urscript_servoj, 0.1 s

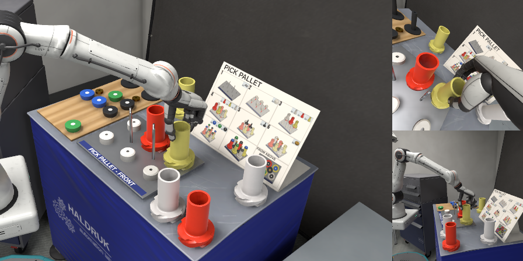R joints 8 15 102 25 42 -72, 678 13 146, 0 0 -100, 88 47 0, 57, tips 21 25 176, 34 103 178, 9 104 178, -14 61 80, -31 59 72. Torso joints 462. Base. Camera 166 -1123 1053, 36 72 -59, 91 -41 6
servoj([0.1339, 0.2666, 1.7874, 0.4440, 0.7370, -1.2524])
rq_move(149)
set_thumb([0.021, 0.025, 0.176])
set_index([0.034, 0.103, 0.178])
set_middle([0.009, 0.104, 0.178])
set_ring([-0.014, 0.061, 0.080])
set_little([-0.031, 0.059, 0.072])
set_torso([0.462])
set_base([0.000, 0.000, 0.0000])

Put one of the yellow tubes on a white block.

servoj([0.1338, 0.2643, 1.7880, 0.4438, 0.7383, -1.2521])
rq_move(148)
set_thumb([0.021, 0.024, 0.176])
set_index([0.034, 0.104, 0.178])
set_middle([0.009, 0.105, 0.178])
set_ring([-0.015, 0.061, 0.079])
